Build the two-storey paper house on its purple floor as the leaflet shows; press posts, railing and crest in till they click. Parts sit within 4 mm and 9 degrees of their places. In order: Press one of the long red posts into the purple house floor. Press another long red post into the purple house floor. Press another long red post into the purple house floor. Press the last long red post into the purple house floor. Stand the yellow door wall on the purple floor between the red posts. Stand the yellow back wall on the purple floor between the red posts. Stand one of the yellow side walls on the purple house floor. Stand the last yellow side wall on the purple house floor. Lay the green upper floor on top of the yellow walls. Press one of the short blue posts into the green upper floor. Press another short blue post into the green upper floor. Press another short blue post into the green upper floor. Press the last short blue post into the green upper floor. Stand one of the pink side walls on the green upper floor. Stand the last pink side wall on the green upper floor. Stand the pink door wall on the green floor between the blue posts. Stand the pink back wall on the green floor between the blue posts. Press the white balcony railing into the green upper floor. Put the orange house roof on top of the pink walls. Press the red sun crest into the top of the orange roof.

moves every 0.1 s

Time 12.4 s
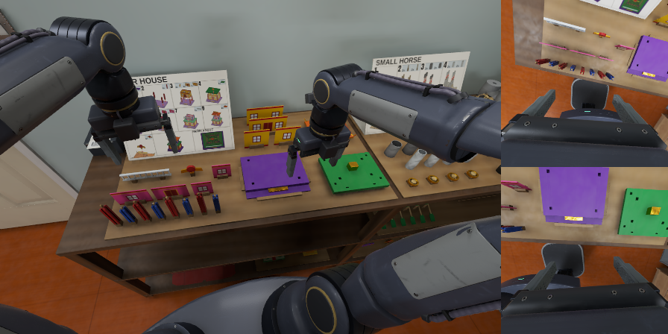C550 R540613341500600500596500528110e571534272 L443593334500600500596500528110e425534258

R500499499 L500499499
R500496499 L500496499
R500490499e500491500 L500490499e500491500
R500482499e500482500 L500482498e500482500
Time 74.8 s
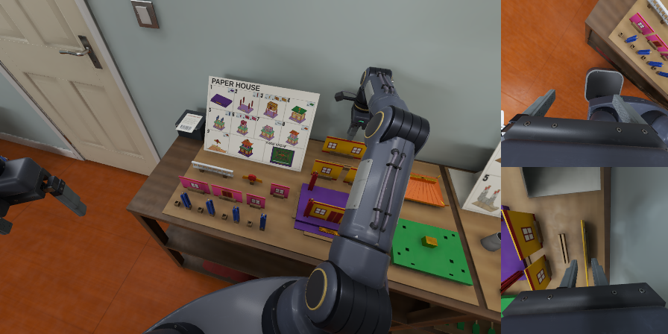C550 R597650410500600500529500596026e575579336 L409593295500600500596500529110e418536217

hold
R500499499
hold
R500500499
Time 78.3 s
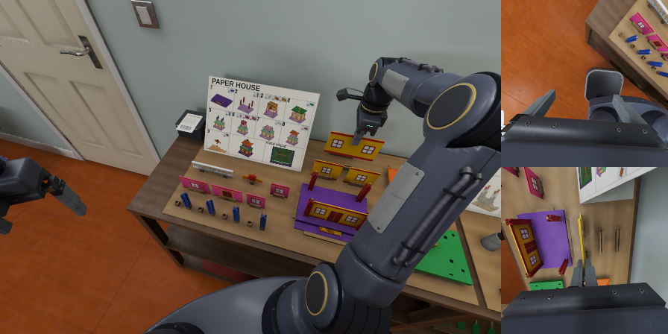C550 R583626375500600501529499596002e572544304 L409593295500600500596500529110e418536218

R481487452
R483495457
R485503465
R491510479
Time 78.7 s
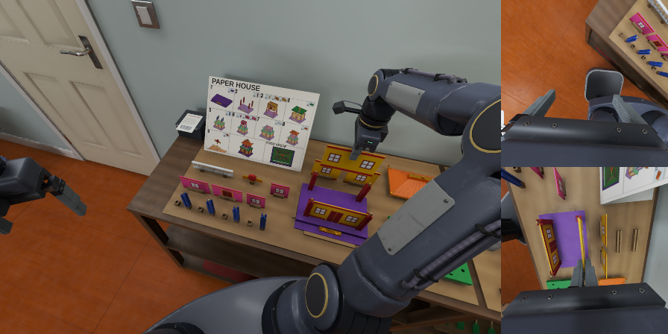C550 R576625359500600500529500596002e571537288 L409593295500600500596500529110e418536218

R497513491
R500509498
hold
hold
hold
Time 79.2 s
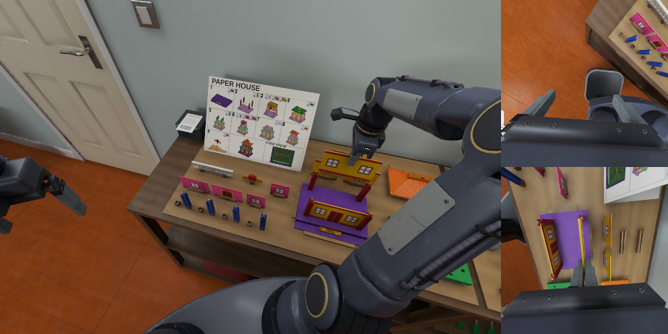C550 R576628359500600500529500596002e571537288 L409593295500600500596500529110e418536218

R501500499
R501502500
R501503500
R501504499
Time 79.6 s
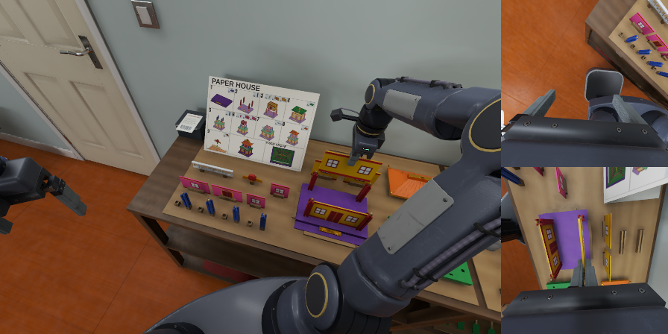C550 R576629359500600500529500596002e571537288 L409593295500600500596500529110e418536218

R501505498
R500505499
R500505499
R500505499
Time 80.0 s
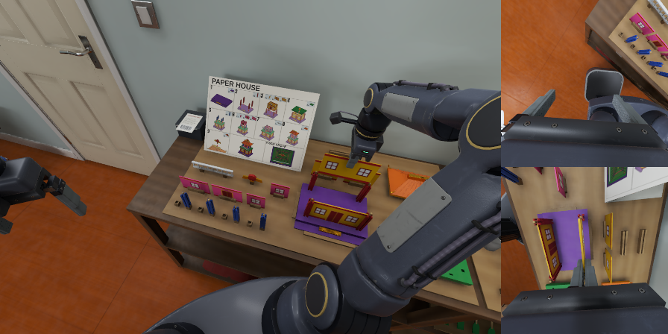C550 R576632359500600500529500596002e571537289 L409593295500600500596500529110e418536218

R500505499
R500505499
R500505499
R500505499
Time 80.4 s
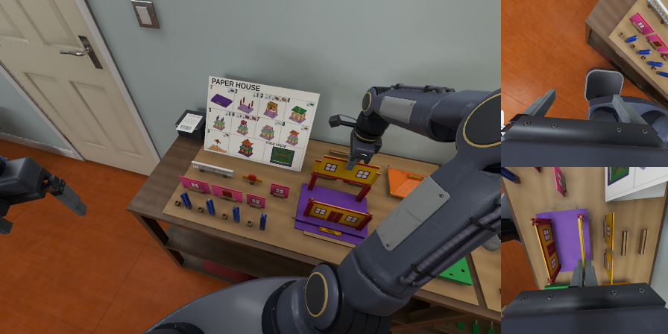C550 R576634359500600500529500596002e571537290 L409593295500600500596500529110e418536218

R500503499
R500501499
R500500499
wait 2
R500504499
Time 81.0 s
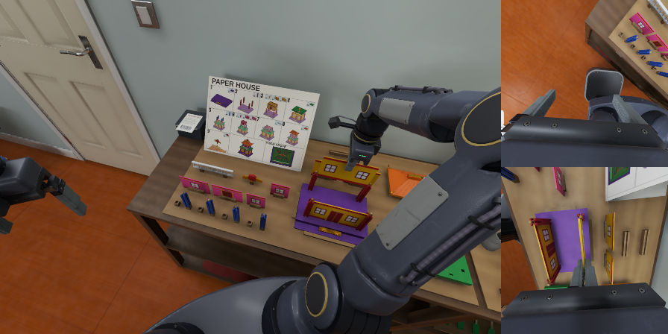C550 R576635359500600500529500596002e571538291 L409593295500600500596500529110e418536218

R500510499
R500517499
R500523499
R500531499
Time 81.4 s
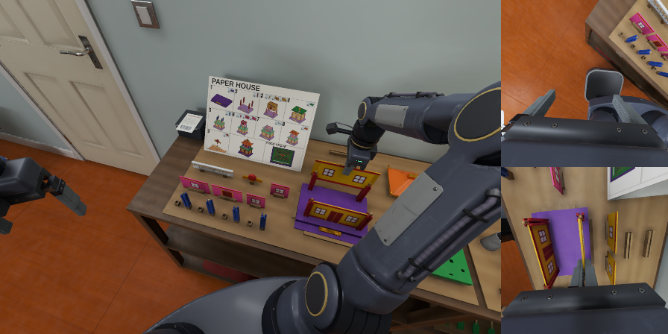C550 R576642359500600500529500596002e572539294 L409593295500600500596500529110e418536218

R501536499
R500531499
R500522499
R500513499
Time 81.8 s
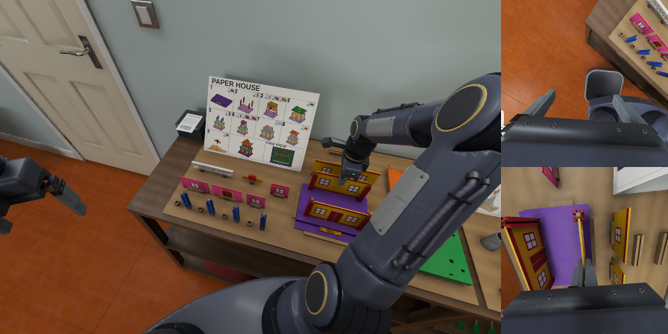C550 R576655359500600500529500596002e573543302 L409593295500600500596500529110e418536218

R500508499
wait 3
R500500499500500500524
hold
hold
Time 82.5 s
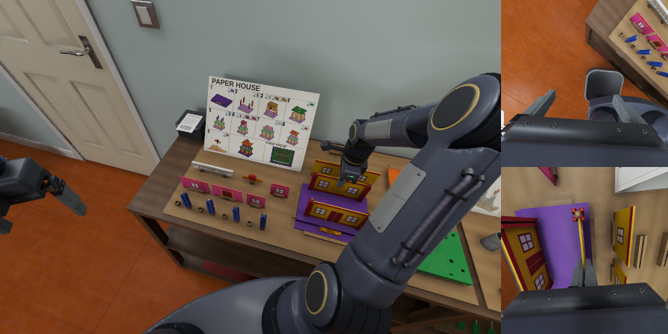C550 R576657359500600500529500596002e573543303 L409593295500600500596500529110e418536218

hold
hold
hold
hold
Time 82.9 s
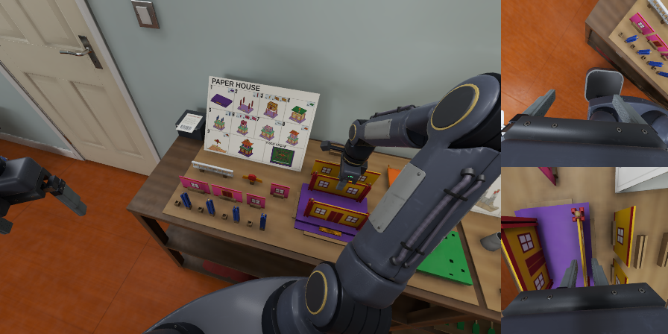C550 R576657359500600500529500596026e573544303 L409593295500600500596500529110e418536218

hold
R500494499
R500487499
R500476499
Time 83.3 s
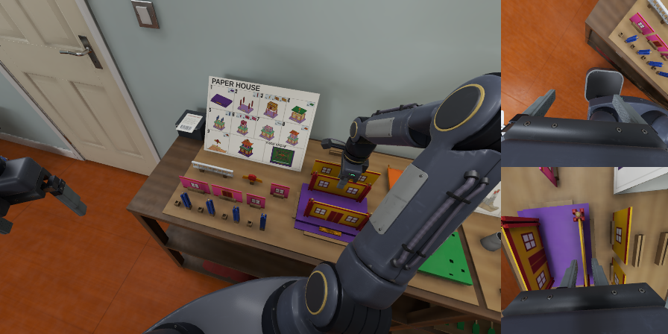C550 R576654359500600500529500596026e573543302 L409593295500600500596500529110e418536218

R500465499
R499462507
R496466521
R494481533
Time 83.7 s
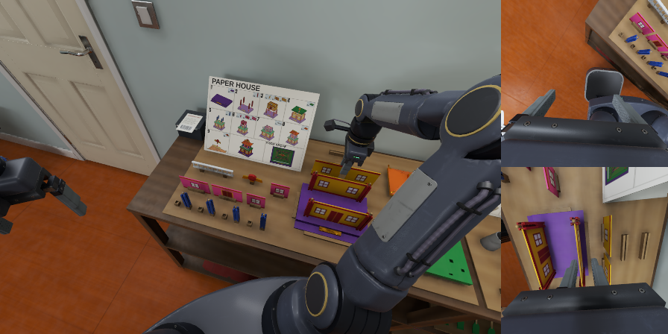C550 R575640364500600500529500596026e572540297 L409593295500600500596500529110e418536218

R493500541
R493515541
R495523532
R497523521
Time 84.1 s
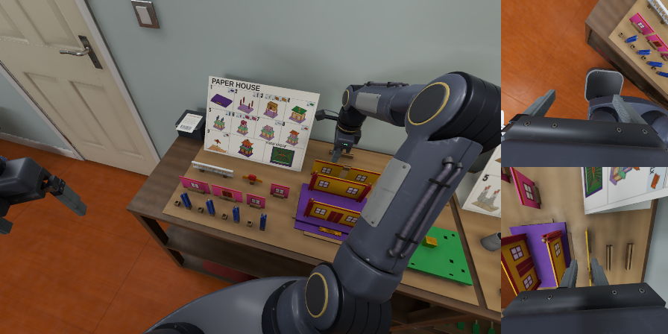C550 R573646379500600499529501596026e570547310 L409593295500600500596500529110e418536217

R499519511
R499512504
hold
R500501499
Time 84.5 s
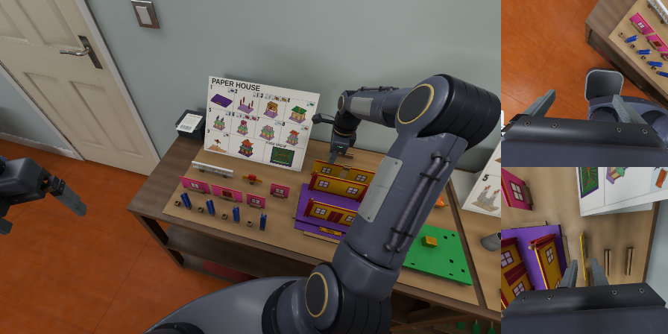C550 R573651382500600500529500596026e570551315 L409593295500600500596500529110e418536217

hold
hold
R500505499
R500513499
R500520499
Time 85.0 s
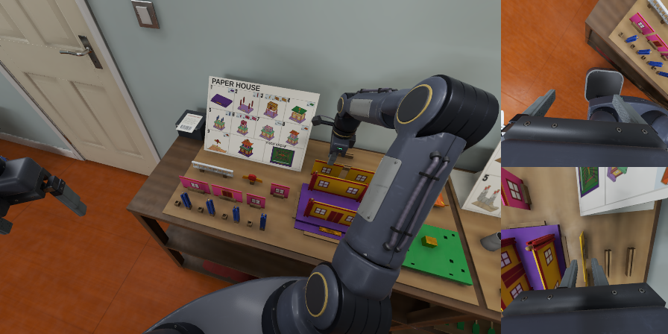C550 R573654382500600500529500596026e571551316 L409593295500600500596500529110e418536217

R500521499
R500518498
R500513499
R500507499
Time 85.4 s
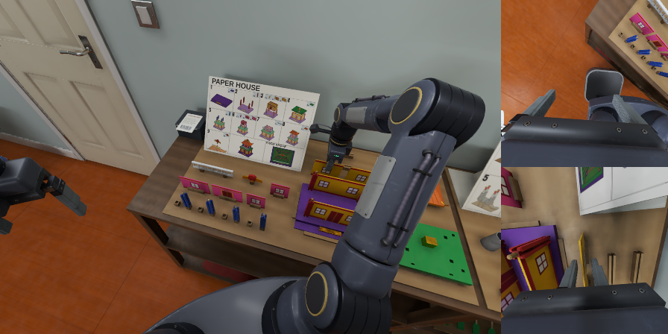C550 R573661381500600500529500596026e571554320 L409593295500600500596500529110e418536217

hold
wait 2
R500499499500500500474
hold
hold
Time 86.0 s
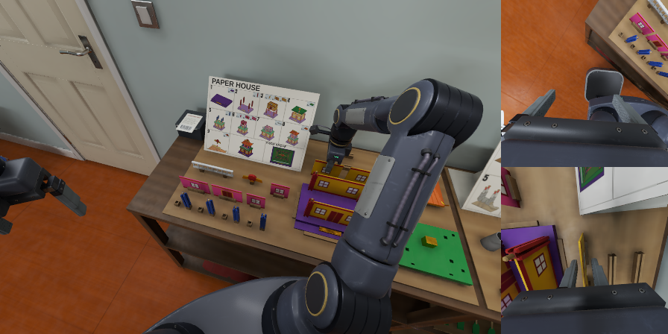C550 R573662381500600500529500596026e571555320 L409593295500600500596500529110e418536217

hold
hold
hold
R500494499
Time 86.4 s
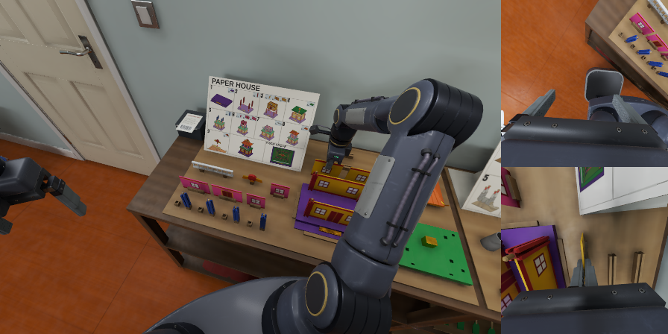C550 R573662381500600500529500596002e571555320 L409593295500600500596500529110e418536217

R500485499
R500472499
R499460499500501500500
R497454496500505500500
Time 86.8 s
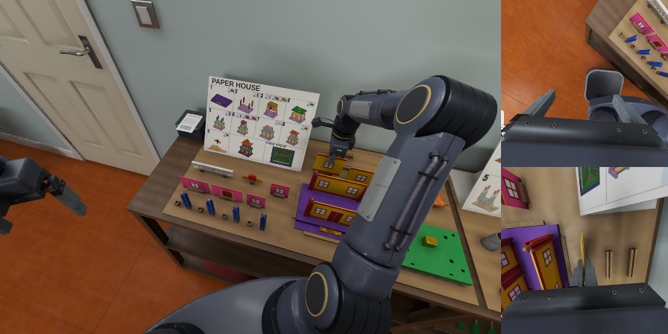C550 R573652381500600500530500595002e570551315 L409593295500600500596500529110e418536217

R494455491500512500500
R492462487500517500500
R491470486500520500500
R491476486499520500500
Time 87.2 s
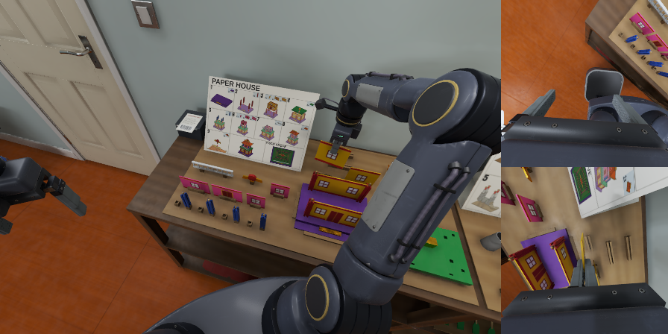C550 R570636377500600501550499587002e568543306 L409593295500600500596500529110e418536218

R491480486499520500500
R491482486500520500500
R490484485500520500500
R490486486500520500500
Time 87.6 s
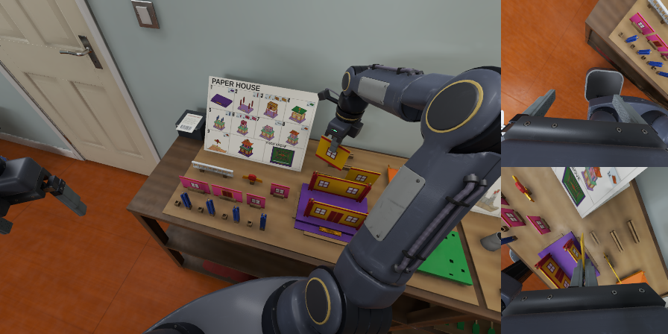C550 R566628372500600500573500569002e567539299 L409593295500600500596500529110e418536218

R491487486500520500500
R491488486500520500500
R491489485500520501500
R491490486500520501500
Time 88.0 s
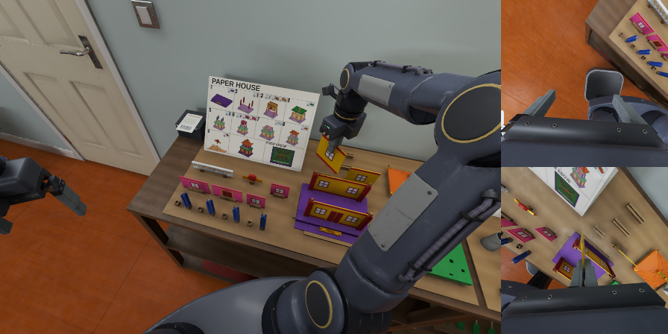C550 R562623366500600500589500545002e567537293 L409593295500600500596500529110e418536218

R491491486500520500500
R490492486500520500500
R491494485500520500500
R491495485500520500500
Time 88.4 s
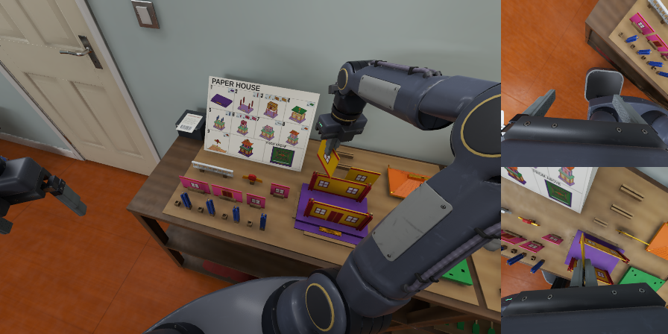C550 R558620361500600501599500517002e567535287 L409593295500600500596500529110e418536218

R491496485499520500500
R491498486499520500500
R491502486500519500500
R491507486500519500500
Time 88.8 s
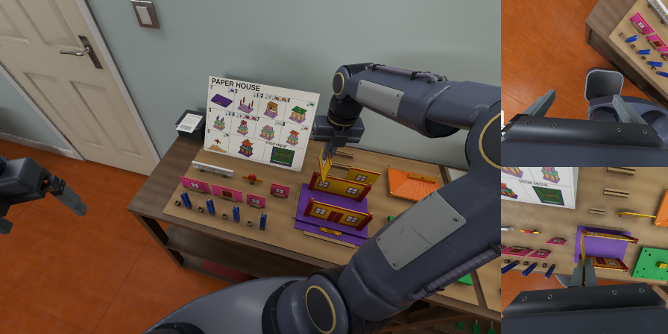C550 R555620356500600500600500492002e568534283 L409593295500600500596500529110e418536218

R493514488500516501500
R495518492500512501500
R497519495500506500500
R499513498
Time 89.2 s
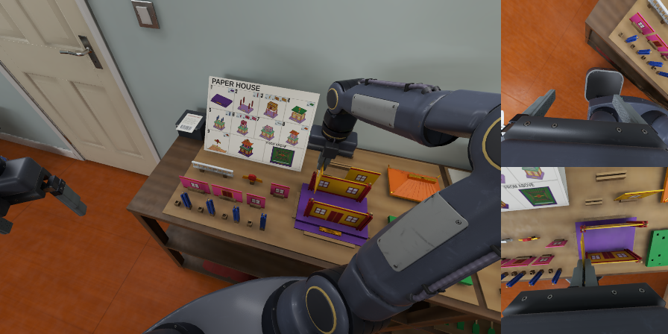C550 R552626352500600500596500471002e567534283 L409593295500600500596500529110e418536218

R500506499
hold
hold
R501502499
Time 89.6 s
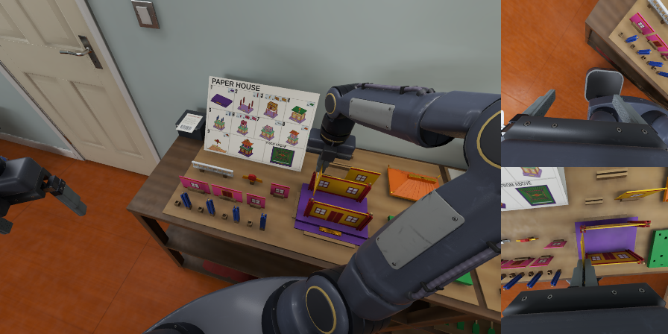C550 R552628352500600500596500471002e567534284 L409593295500600500596500529110e418536218

R501504499
R501508499
R500511499
R500513499
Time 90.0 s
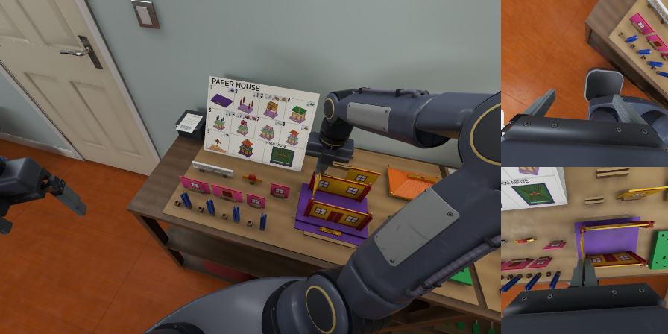C550 R552633352500600500596500471002e567535285 L409593295500600500596500529110e418536218

R500514498
R501517499
R501522499
R500534499
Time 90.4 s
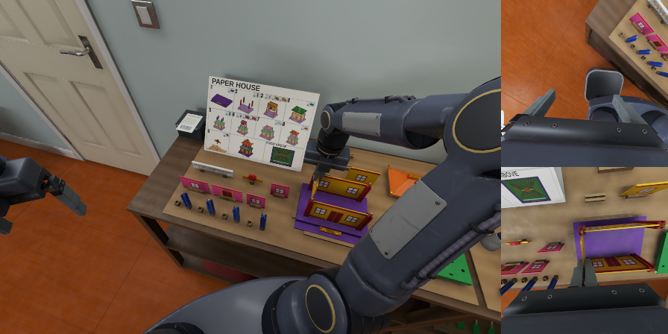C550 R552641352500600500596500471002e566535290 L409593295500600500596500529110e418536218

R500542499501500500500
R500538499
R500526499
R500516499
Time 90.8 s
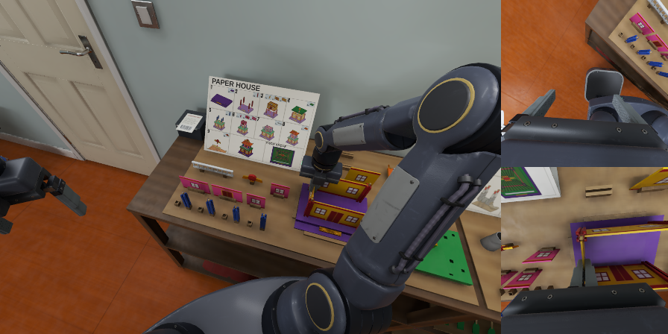C550 R552655351500600500596500471002e564538299 L409593295500600500596500529110e418536218

R500509499
R500504499
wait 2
R501500499500500500524
hold
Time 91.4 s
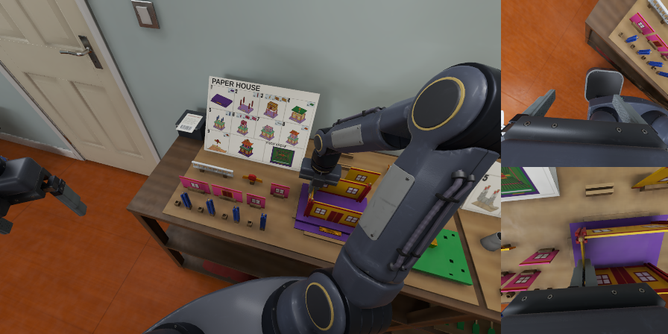C550 R552657352500600500596500471002e563539301 L409593295500600500596500529110e418536218

hold
R500500499
hold
hold
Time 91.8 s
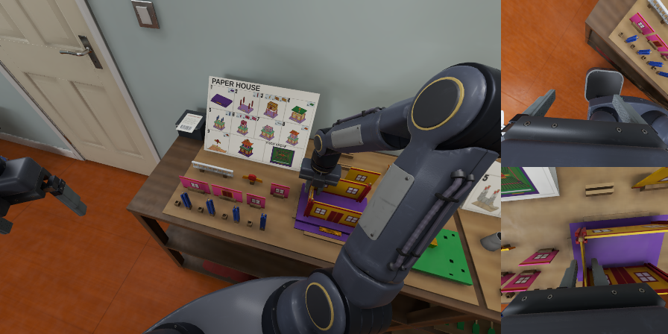C550 R552657352500600500596500471026e563539302 L409593295500600500596500529110e418536218

R500494499
R500486499
R500474499
R500463499
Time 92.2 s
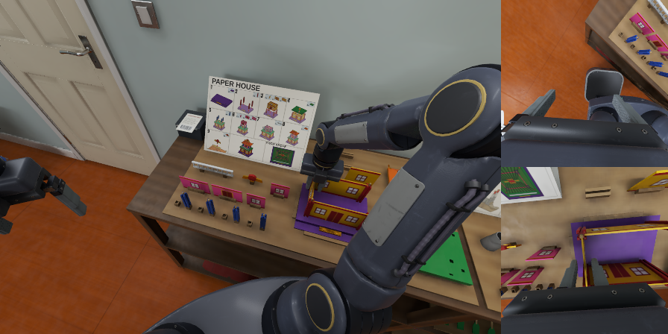C550 R552650351500600500596500471026e564538297 L409593295500600500596500529110e418536218

R504458501500497500500
R510458503500492500500
R515467506500487500500
R519479507500483500500
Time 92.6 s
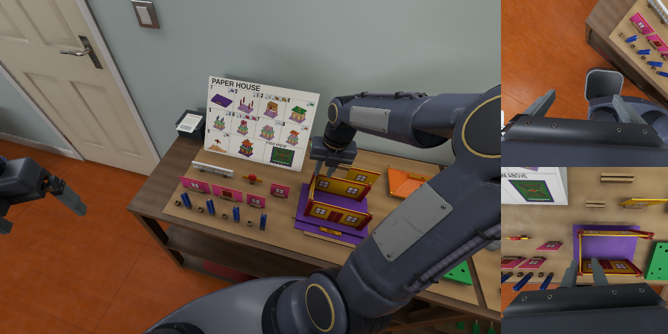C550 R556634354500600500599500484026e567535287 L409593295500600500596500529110e418536218

R521488508500481500500
R521493508500482500500
R521495508500482500500
R521497507500482500500
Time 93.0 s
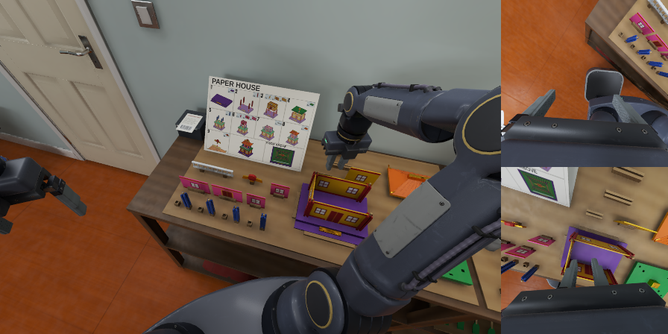C550 R565632357500600500599500511026e568535288 L409593295500600500596500529110e418536218

R521499507500481499500
R521500508500481499500
R521501508500481500500
R521501508500481500500
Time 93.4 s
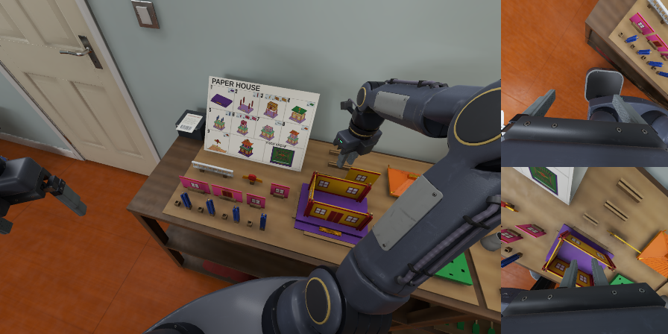C550 R574632361500600500593500538026e569537291 L409593295500600500596500529110e418536218

R521503507500482500500
R521504507500481500500
R521504507500481500500
R521505508501481500500
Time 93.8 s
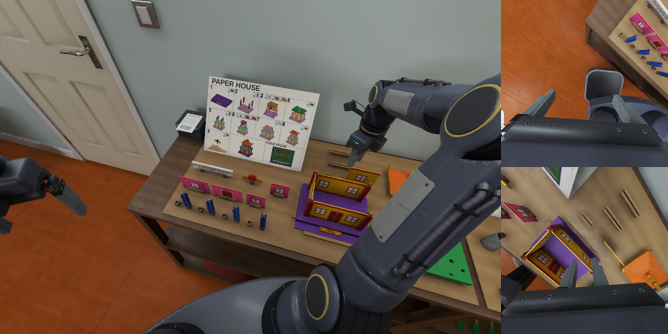C550 R582634364499600499579501561026e570539295 L409593295500600500596500529110e418536218

R521506508501482500500
R521507507500482500500
R520508507500481499500
R520510507501481499500
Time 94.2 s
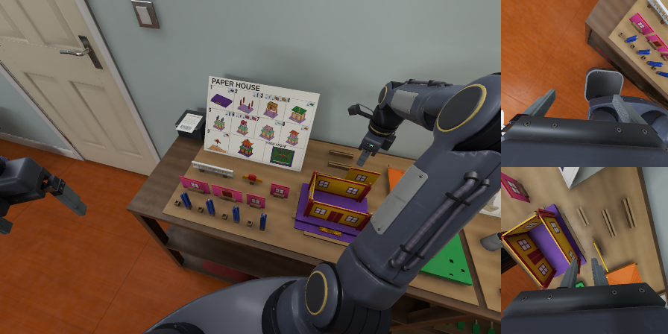C550 R591637368500600500559500581026e572542300 L409593295500600500596500529110e418536218

R521512508501481500500
R521514508500482500500
R519517507500483500500
R517520506501485500500
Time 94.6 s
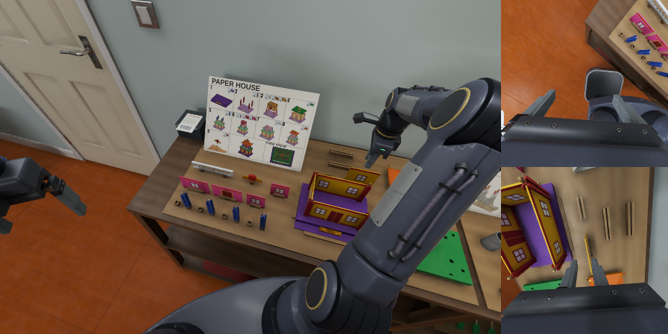C550 R599644371499600499537501593026e576547306 L409593295500600500596500529110e418536218

R513519504501488500500
R508517502500493500500
R503512501500497499500
hold
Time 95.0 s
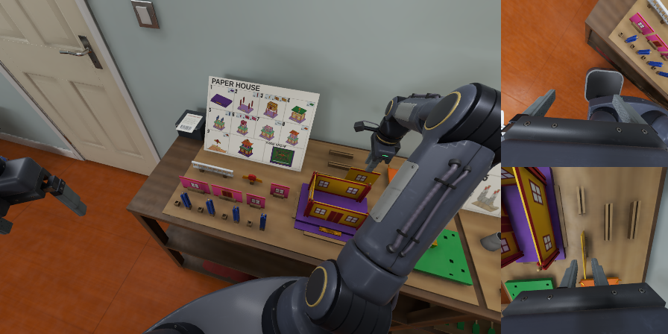C550 R603651372500600500528500596026e579551310 L409593295500600500596500529110e418536217

hold
hold
hold
R499506499
R499513499
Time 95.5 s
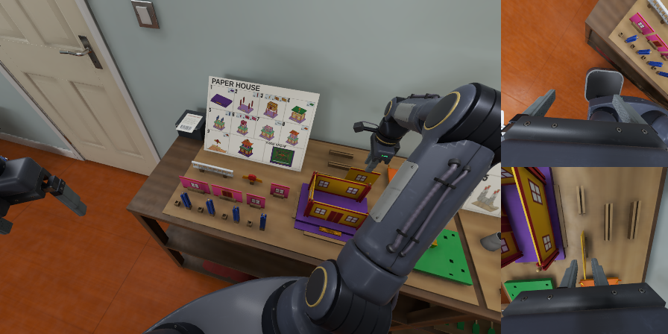C550 R602652372500600500528500596026e579551310 L409593295500600500596500529110e418536218

R499520499
R500521499
R500519499
R500513499
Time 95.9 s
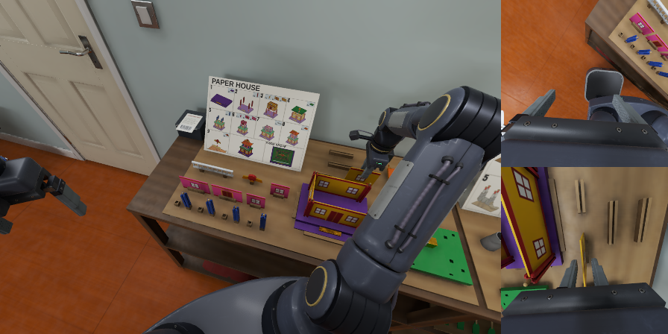C550 R602660372500600500528500596026e580554314 L409593295500600500596500529110e418536217

R500507499
hold
R500499499
hold
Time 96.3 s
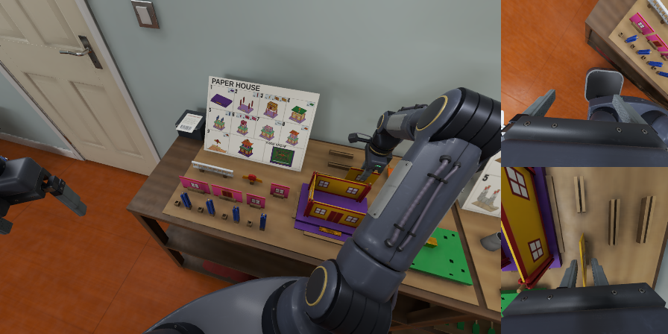C550 R602662372500600500528500596026e580555315 L409593295500600500596500529110e418536217

hold
hold
R500499499500500500474
hold
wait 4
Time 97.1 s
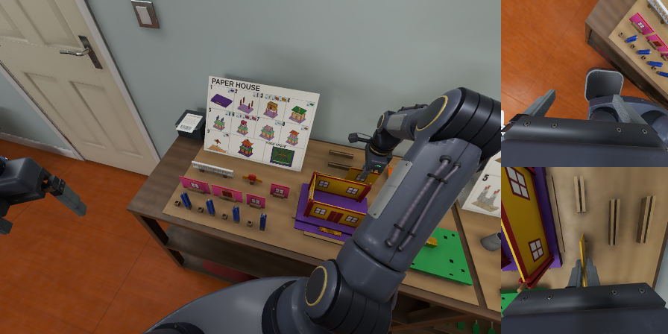C550 R602662372500600500528500596008e580555315 L409593295500600500596500529110e418536217

hold
hold
R499494499
R499486499
R499474498
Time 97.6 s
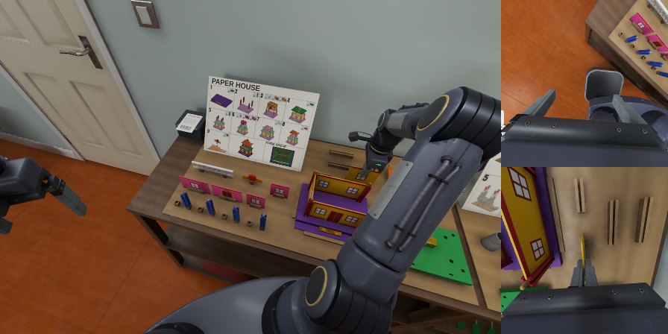C550 R602660372500600500528500596002e580554314 L409593295500600500596500529110e418536217

R499463498501501500500
R499454496501504500500
R498452492500510501500
R497456488499515501500
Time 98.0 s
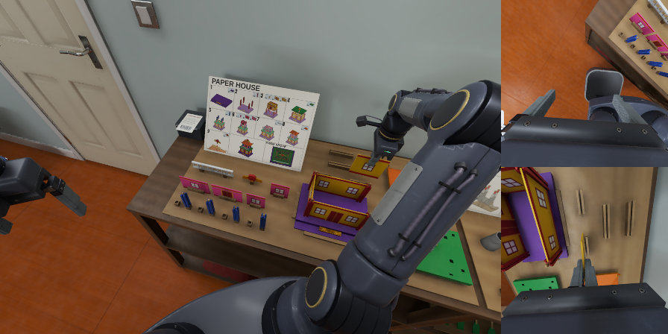C550 R602642371500600500535500594002e577547306 L409593295500600500596500529110e418536217

R496465486499518500500
R496473486500518500500
R496477485500519500500
R496481485500519500500
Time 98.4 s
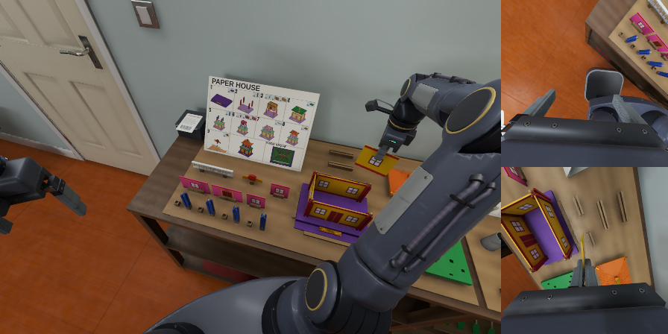C550 R600630365500600500558500581002e574542298 L409593295500600500596500529110e418536218

R496483486500519500500
R495485485500518500500
R495487485500518500500
R496488485500519500500
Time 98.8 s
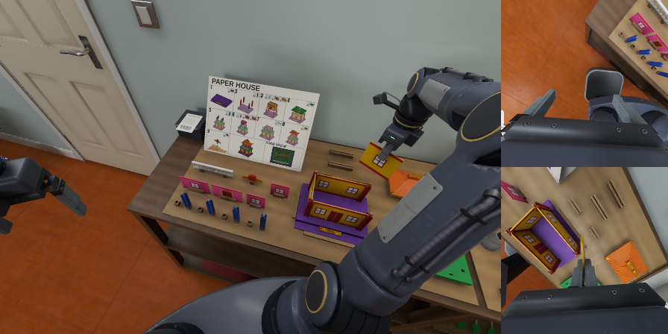C550 R598624360500600500578500563002e572538291 L409593295500600500596500529110e418536218

R497489486500519500500
R496491485500519500500
R495492485499518500500
R496493485499518500500
